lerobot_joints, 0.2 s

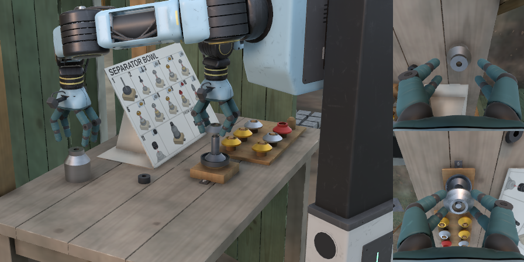R joints 74 15 -98 107 72 -83 69, 341 22 119, 0 0 -100, 91 41 0, 41, tips 18 -28 130, 19 29 131, -19 29 131, -19 -28 130. L joints 79 48 -98 72 -92 72 50, 546 319 103, -1 -1 -100, 91 41 -1, 66, tips 19 41 131, 19 -41 131, -19 -41 131, -19 41 131. Torso joints 807. Base. Camera -805 993 640, 74 -59 -33, -62 -78 0
{"right_j1.pos": 74.4, "right_j2.pos": 15.2, "right_j3.pos": -98.0, "right_j4.pos": 106.6, "right_j5.pos": 72.0, "right_j6.pos": -83.2, "right_j7.pos": 69.3, "right_grip.pos": 36, "right_thumb_x.pos": 18.4, "right_thumb_y.pos": -28.0, "right_thumb_z.pos": 130.2, "right_index_x.pos": 18.6, "right_index_y.pos": 28.9, "right_index_z.pos": 130.6, "right_middle_x.pos": -18.6, "right_middle_y.pos": 29.0, "right_middle_z.pos": 130.6, "right_ring_x.pos": -18.6, "right_ring_y.pos": -28.1, "right_ring_z.pos": 130.5, "left_j1.pos": 79.1, "left_j2.pos": 47.5, "left_j3.pos": -98.5, "left_j4.pos": 72.4, "left_j5.pos": -91.8, "left_j6.pos": 72.1, "left_j7.pos": 49.8, "left_grip.pos": 59, "left_thumb_x.pos": 18.5, "left_thumb_y.pos": 41.5, "left_thumb_z.pos": 131.2, "left_index_x.pos": 18.6, "left_index_y.pos": -41.2, "left_index_z.pos": 131.1, "left_middle_x.pos": -18.6, "left_middle_y.pos": -41.1, "left_middle_z.pos": 130.9, "left_ring_x.pos": -18.6, "left_ring_y.pos": 41.3, "left_ring_z.pos": 131.0, "t1.pos": 806.8, "forward.pos": 0.0, "left.pos": 0.0, "turn_left.pos": 0.0}

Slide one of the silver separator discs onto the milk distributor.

{"right_j1.pos": 71.5, "right_j2.pos": 14.6, "right_j3.pos": -100.4, "right_j4.pos": 103.9, "right_j5.pos": 68.8, "right_j6.pos": -80.3, "right_j7.pos": 68.4, "right_grip.pos": 23, "right_thumb_x.pos": 18.0, "right_thumb_y.pos": -20.2, "right_thumb_z.pos": 128.4, "right_index_x.pos": 18.6, "right_index_y.pos": 16.1, "right_index_z.pos": 127.6, "right_middle_x.pos": -18.6, "right_middle_y.pos": 16.5, "right_middle_z.pos": 127.6, "right_ring_x.pos": -18.6, "right_ring_y.pos": -16.5, "right_ring_z.pos": 127.6, "left_j1.pos": 79.1, "left_j2.pos": 47.5, "left_j3.pos": -98.5, "left_j4.pos": 72.4, "left_j5.pos": -91.8, "left_j6.pos": 72.1, "left_j7.pos": 49.8, "left_grip.pos": 60, "left_thumb_x.pos": 18.5, "left_thumb_y.pos": 42.3, "left_thumb_z.pos": 131.1, "left_index_x.pos": 18.6, "left_index_y.pos": -41.3, "left_index_z.pos": 130.7, "left_middle_x.pos": -18.6, "left_middle_y.pos": -41.2, "left_middle_z.pos": 131.0, "left_ring_x.pos": -18.6, "left_ring_y.pos": 41.3, "left_ring_z.pos": 131.0, "t1.pos": 806.8, "forward.pos": 0.0, "left.pos": 0.0, "turn_left.pos": 0.0}
